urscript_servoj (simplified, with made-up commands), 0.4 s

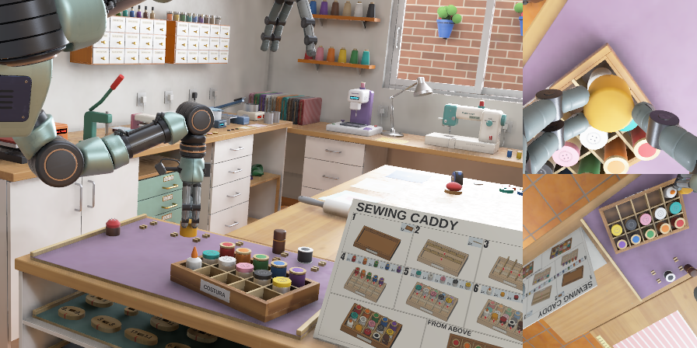R joints 106 -22 11 6 -115 -66, 625 4 1413, 0 0 -100, 0 100 0, 126, tips 0 -75 146, 12 74 147, -12 74 147. L joints 25 -1 87 -1 -111 -112, 540 235 1003, 0 0 -100, 37 93 0, 32, tips 0 26 145, 12 -23 146, -12 -24 147. Torso joints 882. Base. Camera -94 -1088 1436, 52 83 -21, 86 -51 7
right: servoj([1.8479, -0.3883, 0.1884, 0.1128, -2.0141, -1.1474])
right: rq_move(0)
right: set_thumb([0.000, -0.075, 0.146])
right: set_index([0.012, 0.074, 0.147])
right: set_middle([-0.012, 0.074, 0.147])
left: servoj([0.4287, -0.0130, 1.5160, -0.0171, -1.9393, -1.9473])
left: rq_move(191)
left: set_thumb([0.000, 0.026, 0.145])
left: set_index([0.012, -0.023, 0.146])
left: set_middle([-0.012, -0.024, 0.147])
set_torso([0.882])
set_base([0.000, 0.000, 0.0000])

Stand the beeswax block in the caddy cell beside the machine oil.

right: servoj([1.8485, -0.3890, 0.1881, 0.1133, -2.0139, -1.1464])
left: servoj([0.5000, -0.1515, 1.2974, -0.1364, -1.7970, -1.9134])
left: rq_move(221)
left: set_thumb([0.000, 0.016, 0.143])
left: set_index([0.012, -0.016, 0.144])
left: set_middle([-0.012, -0.015, 0.144])
set_base([0.000, 0.000, 0.0002])
